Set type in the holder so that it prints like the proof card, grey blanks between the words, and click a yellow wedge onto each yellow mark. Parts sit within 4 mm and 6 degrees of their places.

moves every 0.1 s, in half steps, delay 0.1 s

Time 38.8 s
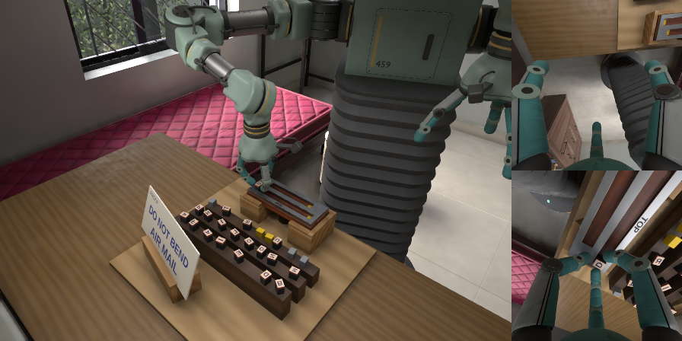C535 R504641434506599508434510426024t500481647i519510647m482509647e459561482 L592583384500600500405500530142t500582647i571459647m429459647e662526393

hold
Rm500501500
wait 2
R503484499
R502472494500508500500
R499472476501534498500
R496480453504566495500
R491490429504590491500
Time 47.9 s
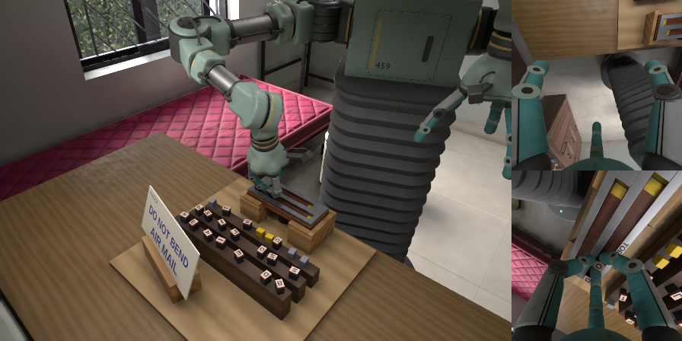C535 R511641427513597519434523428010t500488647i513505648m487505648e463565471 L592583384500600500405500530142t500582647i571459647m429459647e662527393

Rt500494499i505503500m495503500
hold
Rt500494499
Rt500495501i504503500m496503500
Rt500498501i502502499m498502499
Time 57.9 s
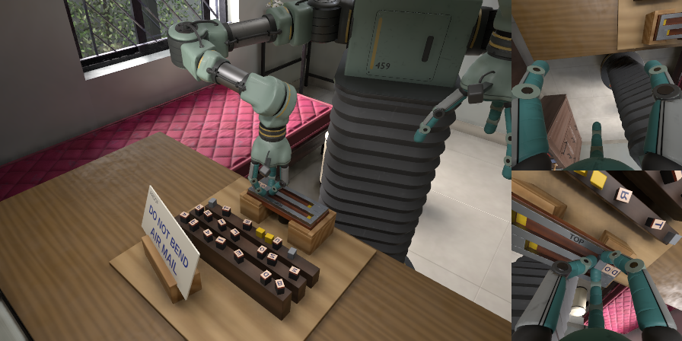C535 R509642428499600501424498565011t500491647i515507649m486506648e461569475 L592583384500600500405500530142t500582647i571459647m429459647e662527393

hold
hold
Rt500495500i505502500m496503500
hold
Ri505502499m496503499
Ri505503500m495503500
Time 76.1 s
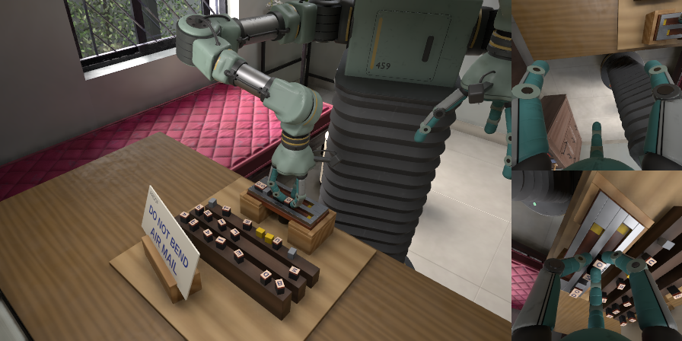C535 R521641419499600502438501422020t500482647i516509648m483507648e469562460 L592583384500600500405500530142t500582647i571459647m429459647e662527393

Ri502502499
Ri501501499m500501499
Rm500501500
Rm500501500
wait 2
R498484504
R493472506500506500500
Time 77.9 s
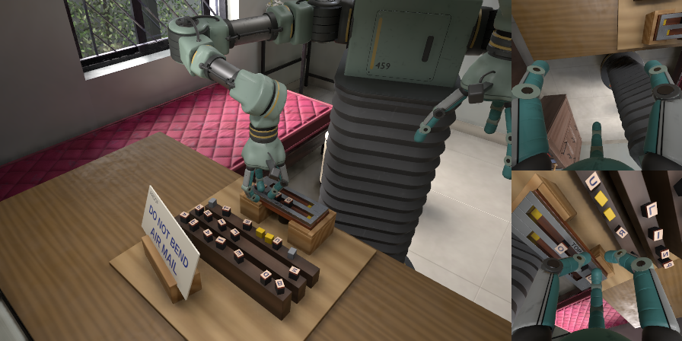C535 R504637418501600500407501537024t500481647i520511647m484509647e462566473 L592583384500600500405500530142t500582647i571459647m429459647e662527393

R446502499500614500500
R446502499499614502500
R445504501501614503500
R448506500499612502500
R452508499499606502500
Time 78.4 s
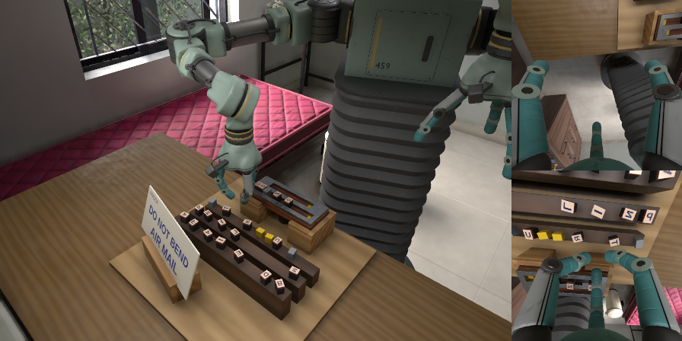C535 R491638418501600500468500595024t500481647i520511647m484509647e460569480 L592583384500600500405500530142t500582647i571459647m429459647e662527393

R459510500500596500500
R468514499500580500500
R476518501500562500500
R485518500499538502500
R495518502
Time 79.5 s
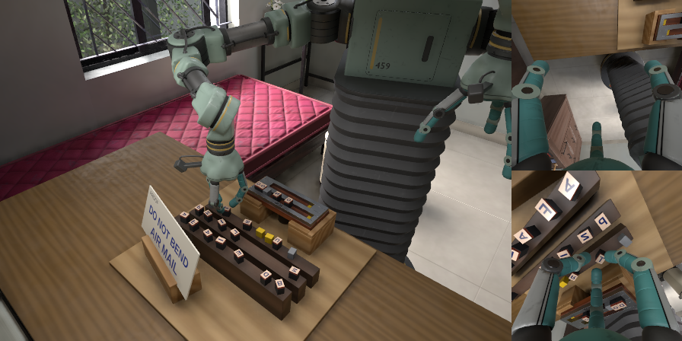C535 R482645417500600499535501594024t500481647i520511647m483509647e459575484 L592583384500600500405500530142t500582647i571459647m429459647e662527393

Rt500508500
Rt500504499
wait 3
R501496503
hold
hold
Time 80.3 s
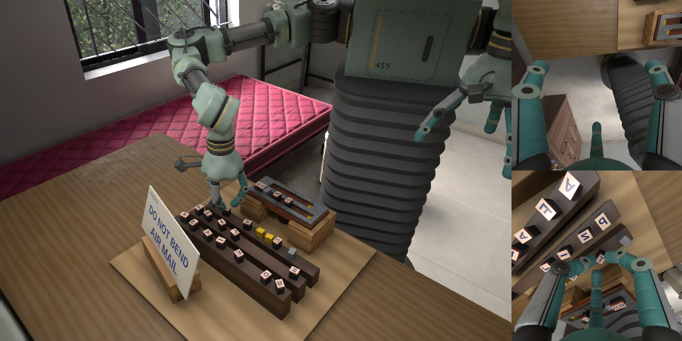C535 R482644417500600499535501594020t500490647i520511647m481511647e459575484 L592583384500600500405500530142t500582647i571459647m429459647e662527393

hold
R504506502
R504516502502498501500
R504522502
R502522501
R502518501500500500500
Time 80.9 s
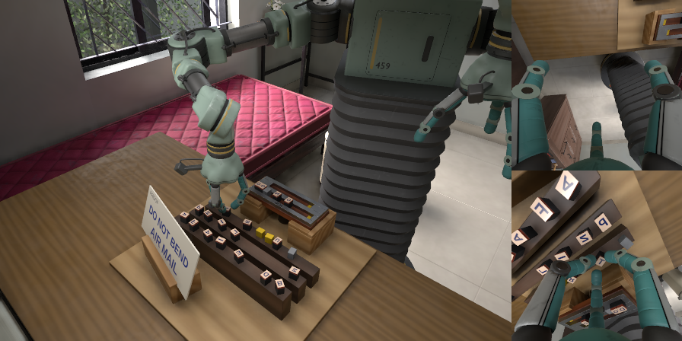C535 R482647417500600500534500594020t500490647i520511647m481511647e459576483 L592583384500600500405500530142t500582647i571459647m429459647e662527393

R502512501
hold
hold
hold
Rt500502500i495498501m504498501
hold
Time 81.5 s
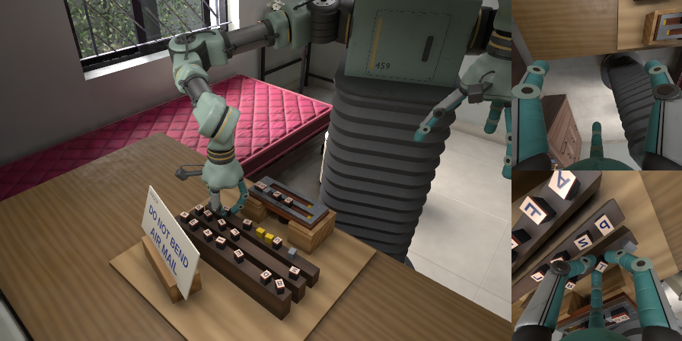C535 R482650417500600500534500594020t500490647i520511647m481511647e460578483 L592583384500600500405500530142t500582647i571459647m429459647e662527393

Ri495497500m505498501
Ri493496498m506497499
Ri492496497m507496498
Rm508496498
hold
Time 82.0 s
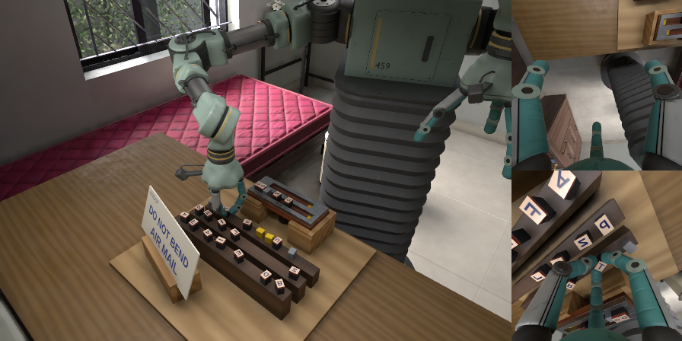C535 R482650417500600500534500594012t500492647i515507648m484508648e460578483 L592583384500600500405500530142t500582647i571459647m429459647e662527393

Rt500500499i494499498m508499497
Rm507499497
Ri493499498
hold
hold
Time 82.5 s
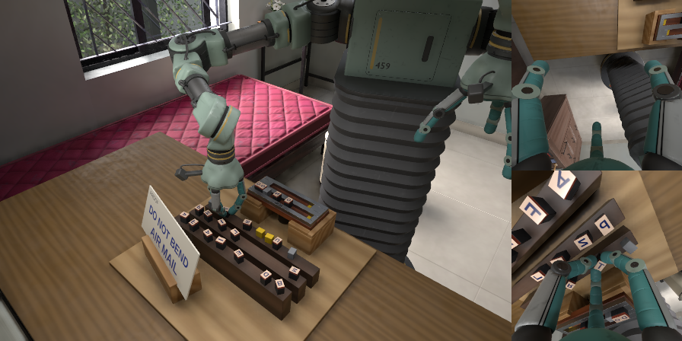C535 R482650417500600500534500594011t500492646i515507648m485507648e460578483 L592583384500600500405500530142t500582647i571459647m429459647e662527393

R504484502
R508466501500496500500
R526440500500478504500
R549424497501456507500
R586424493502432512500
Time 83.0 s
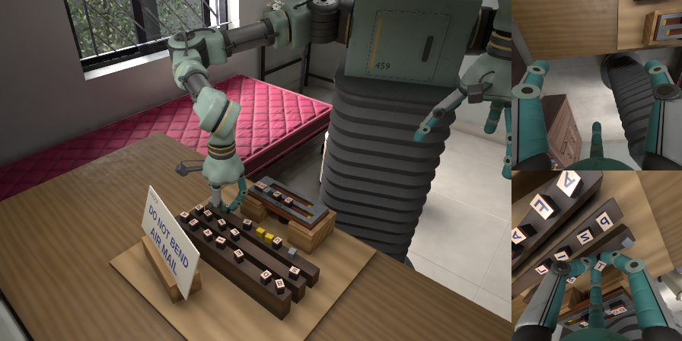C535 R483645417500600500531500595011t500492646i515506648m485507648e459575483 L592583384500600500405500530142t500582647i571459647m429459647e662527393

R611436491502416516500
R630456490501406518500
R634472492498402519500
R629486494496406515500
R615498495492412514500
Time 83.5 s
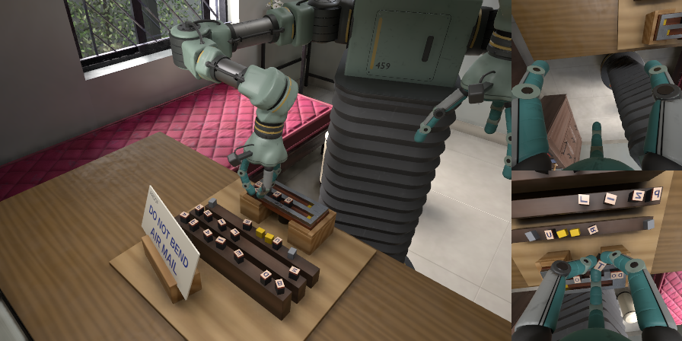C535 R506633415488599497469500595011t500492646i515506648m485507648e465567468 L592583384500600500405500530142t500582647i571459647m429459647e662527393

R591510495493430510500
R566520498495448507500
R537524500497470503500
R517522501
R504514502
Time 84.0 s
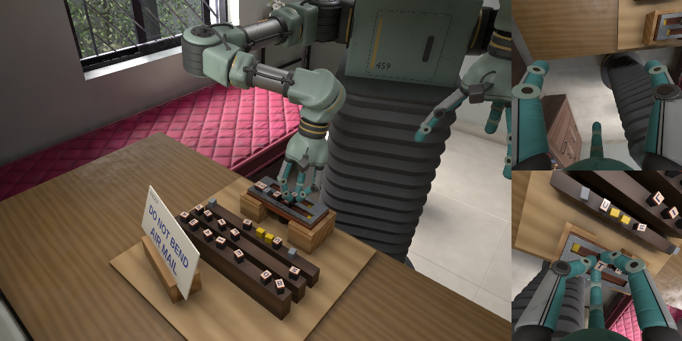C535 R525636413485598486427499568011t500492646i515506648m485507648e473567455 L592583384500600500405500530142t500582647i571459647m429459647e662527393

hold
hold
hold
R498498506501502503500
R493500510500502504500
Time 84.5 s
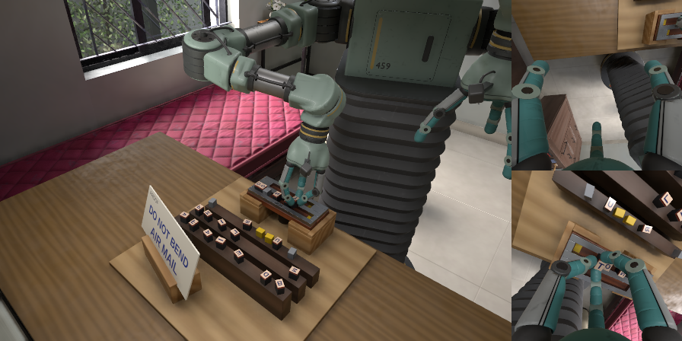C535 R525638413485598485426499567011t500492646i515506648m485507648e473568455 L592583384500600500405500530142t500582647i571459647m429459647e662527393

R487500516
R481500520
R477498523
R477498523
R479498524
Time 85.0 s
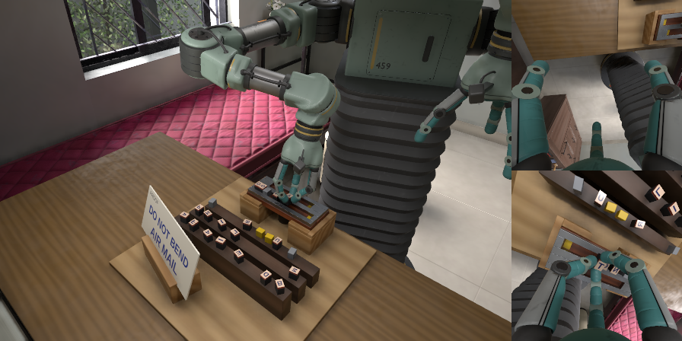C535 R521638417483597485427498568011t500492646i515506648m485507648e471568457 L592583384500600500405500530142t500582647i571459647m429459647e662527393

R481498520
R484498517
R491498511
R497502507
R502506505
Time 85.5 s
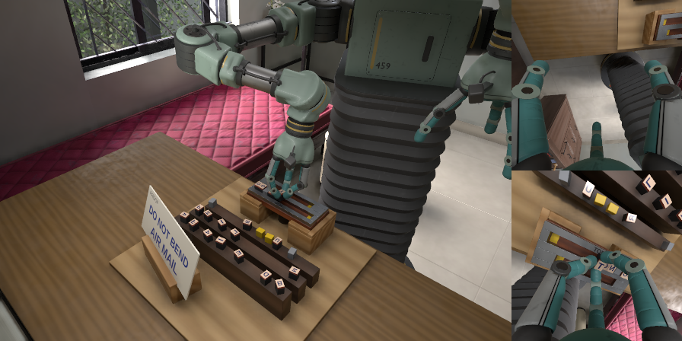C535 R518638420483597485427498568011t500492646i515506648m485507648e467567463 L592583384500600500405500530142t500582647i571459647m429459647e662527393

R506506507
R508502508502500501500
R504498506507500494500
R502498501514500487500
R495500496525500478500
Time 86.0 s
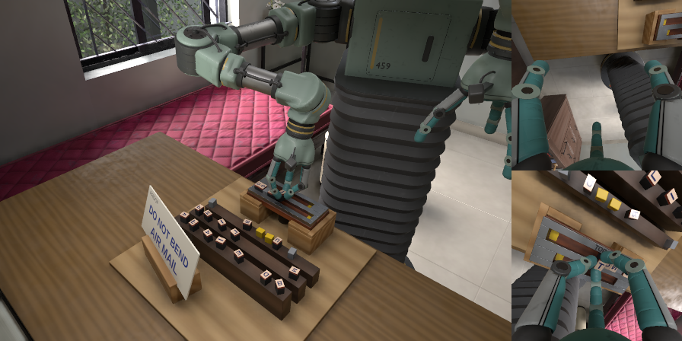C535 R518640421485598488426497568011t500492646i515506648m485507648e468568462 L592583384500600500405500530142t500582647i571459647m429459647e662527393

R492500492531500474500
R494504493524500480500
R497506497512500488500
R500504500
hold
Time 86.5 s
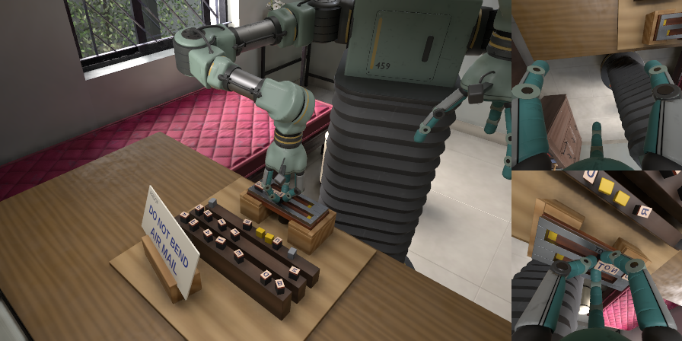C535 R517641420499600504426497567011t500492646i515506648m485507648e467569464 L592583384500600500405500530142t500582647i571459647m429459647e662527393

hold
hold
hold
Rt500493500i504502500m496502500
Ri505503500m495503500
R501498503
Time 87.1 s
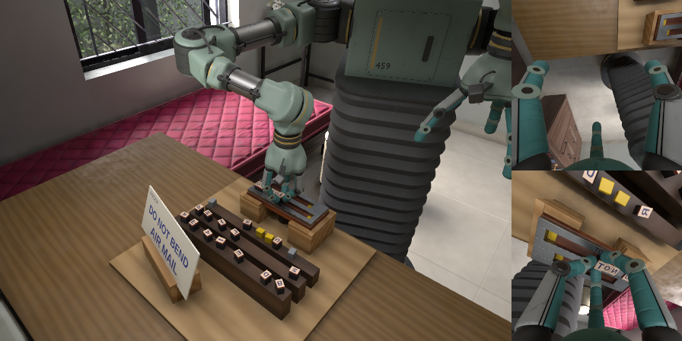C535 R517641420499600503426497567013t500490646i515507648m484507648e466570465 L592583384500600500405500530142t500582647i571459647m429459647e662527393

Ri503502500m497502500
Ri501502499m499501499
Rm500501499
Rm500501499
hold
Ri500501500
Rm500501500
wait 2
R502484501
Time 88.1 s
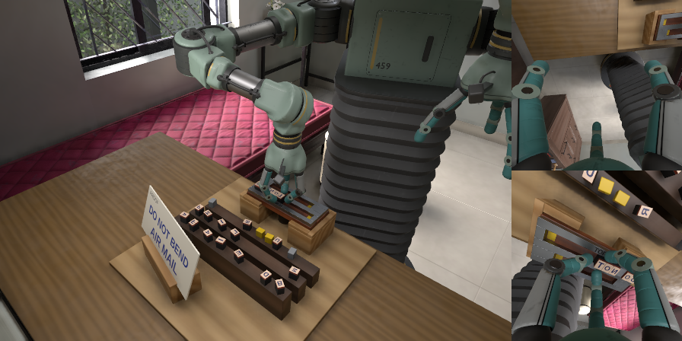C535 R517641420499600503426497567024t500485646i520511647m481511647e466570465 L592583384500600500405500530142t500582647i571459647m429459647e662527393

R503472493500498500500
R508472460498492499500
R515482424498486499500
R520492393498482499500
R521500379496482500500
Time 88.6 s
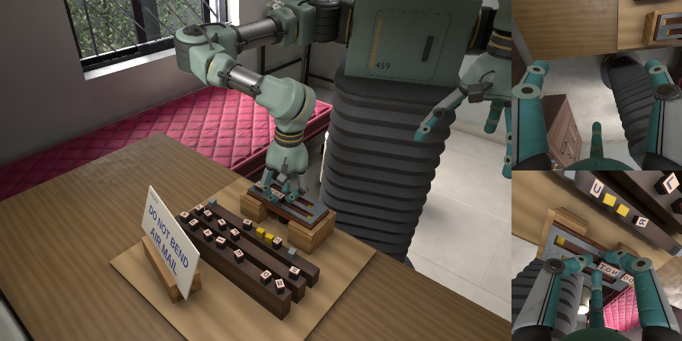C535 R518638414500600503423498564024t500485646i520511647m481511647e468568461 L592583384500600500405500530142t500582647i571459647m429459647e662527393

R521510380496482500500
R518516392496484500500
R514524417496486498500
R510530441496490498500
R507530468
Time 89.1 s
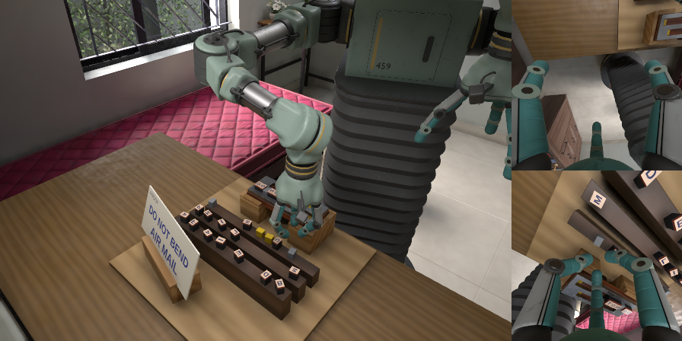C535 R522640389500600501416499554024t500485646i520511647m481511647e481568445 L592583384500600500405500530142t500582647i571459647m429459647e662527393

R504524486
hold
R501504503
hold
hold
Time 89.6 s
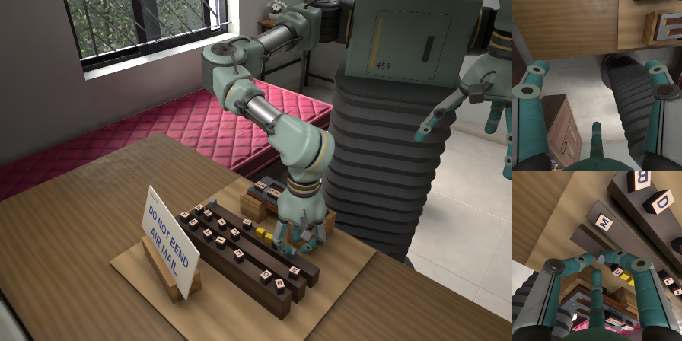C535 R523645385500600500414500552024t500485646i520511647m481511647e484571442 L592583384500600500405500530142t500582647i571459647m429459647e662527393

hold
R499508502500498500500
R501516503500496500500
R501524503
R501522503
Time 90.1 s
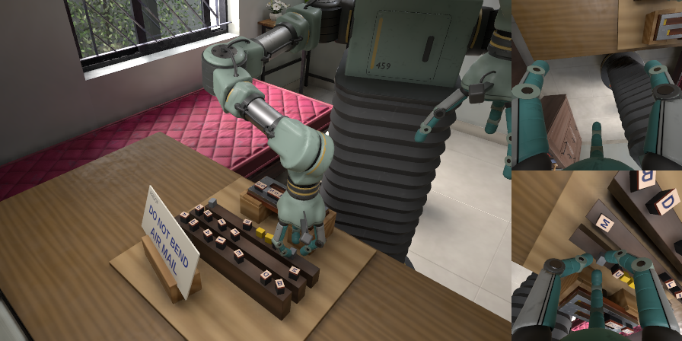C535 R523647385500600500414500551024t500485646i520511647m481511647e484572442 L592583384500600500405500530142t500582647i571459647m429459647e662527393

R501518503
R501510503
R501504503
hold
hold
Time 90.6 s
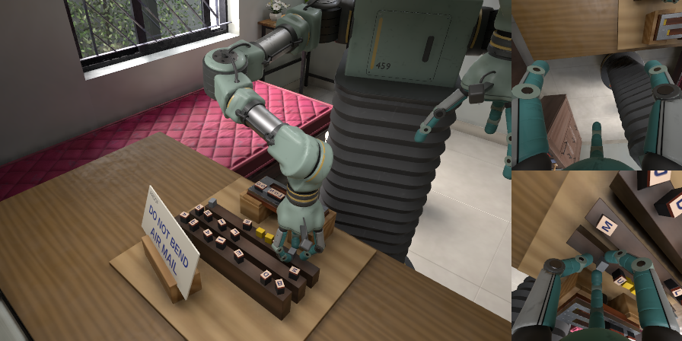C535 R523651385500600500414500550024t500485646i520511647m481511647e485575442 L592583384500600500405500530142t500582647i571459647m429459647e662527393

hold
Rt500506501i495497500m504497501
Ri496498501
Rt500506500i495497500m505497500
Ri494497499m506497499
Ri493496498m507497498
Ri493497498m507497498
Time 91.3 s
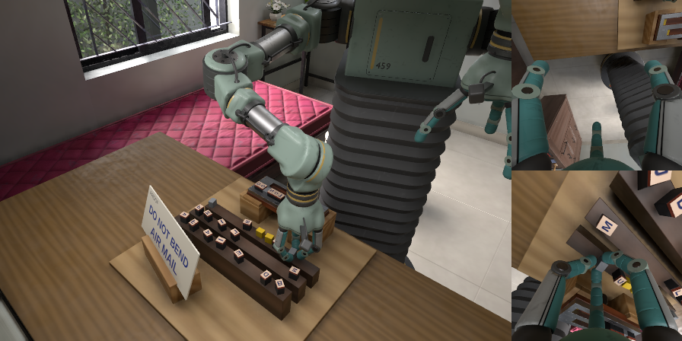C535 R523651385500600500414500550013t500491647i516508648m484508648e485575442 L592583384500600500405500530142t500582647i571459647m429459647e662527393

Ri492498498m508498498
hold
hold
hold
R501484503
R501468507499500502500
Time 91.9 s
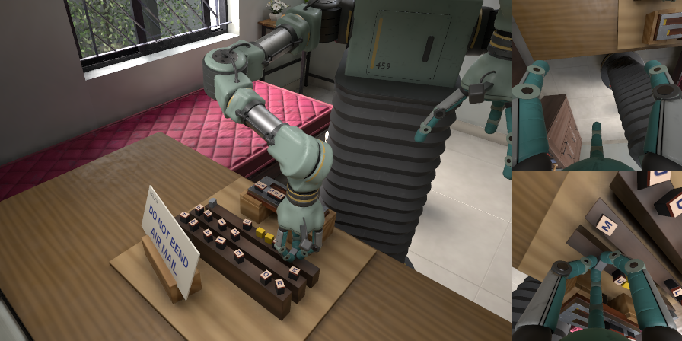C535 R523651385500600500414500550011t500492647i515507648m485507649e485575442 L592583384500600500405500530142t500582647i571459647m429459647e662527393

R500444526494504504500
R499430554490510509500
R497432588485518511500
R496446611483522514500
R495466619483522514500
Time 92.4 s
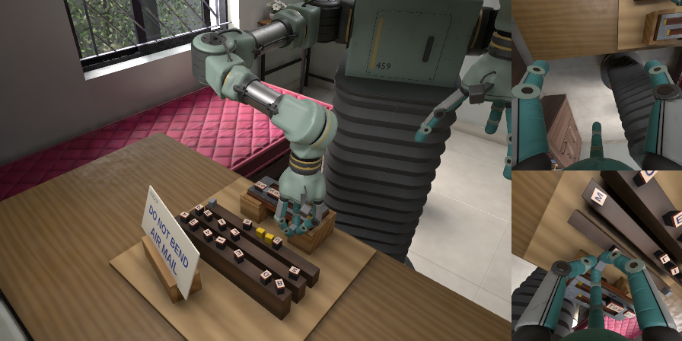C535 R522639395495600493417500556011t500492647i515507648m485507649e479568448 L592583384500600500405500530142t500582647i571459647m429459647e662527393

R496480616483520514500
R499496595486516512500
R499506574490514509500
R501514544495508507500
R502516520
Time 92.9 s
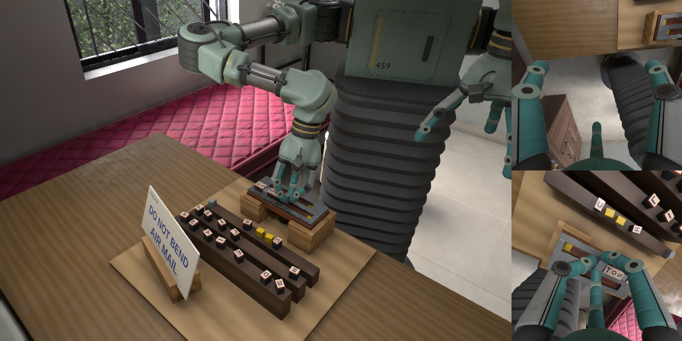C535 R521637416484597483426500567011t500492647i515507648m485507649e470565458 L592583384500600500405500530142t500582647i571459647m429459647e662527393

R502512505
R501504503502500501500
hold
hold
hold
R500504504
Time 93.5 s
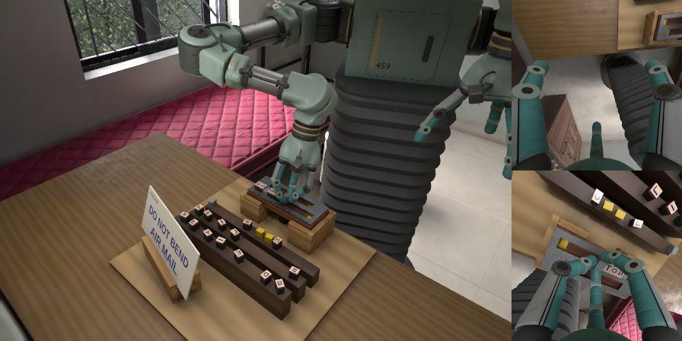C535 R521639417483597484426498568011t500492647i515507648m485507649e470567458 L592583384500600500405500530142t500582647i571459647m429459647e662527393

R499510508498500499500
R502510512
R504504511501500498500
R504500506508500492500
R501498503514500487500
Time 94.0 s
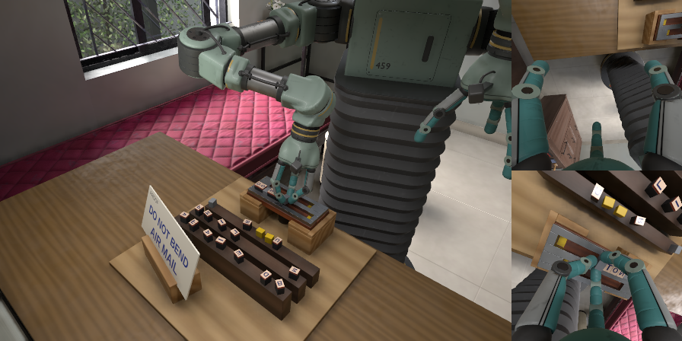C535 R521641419484597484426499568011t500492647i515507648m485507649e470568459 L592583384500600500405500530142t500582647i571459647m429459647e662527393

R496500498522500479500
R495502496528500475500
R495502496522500479500
R497500497514500487500
R498498499
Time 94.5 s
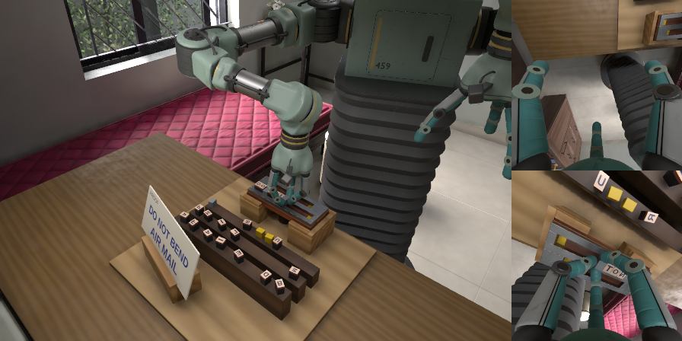C535 R520641418498600500426499567011t500492647i515506649m485507649e468569462 L592583384500600500405500530142t500582647i571459647m429459647e662527393

hold
hold
hold
Rt500495500i505503500m495503500
hold
hold
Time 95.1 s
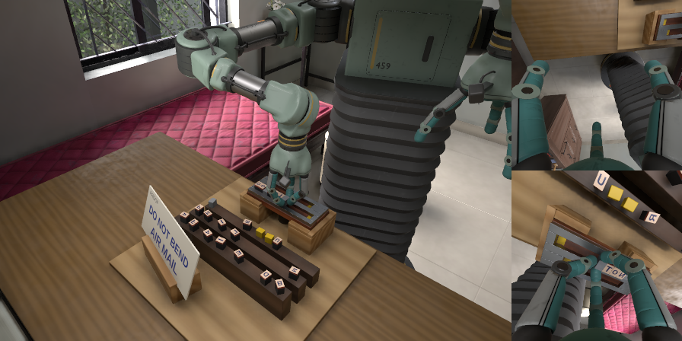C535 R520641418500600501426499567013t500491647i516507649m484507649e468569462 L592583384500600500405500530142t500582647i571459647m429459647e662527393

Ri504503500m495503500
Ri502503499m497503499
hold
Ri501502499m500501499
Rm500501499
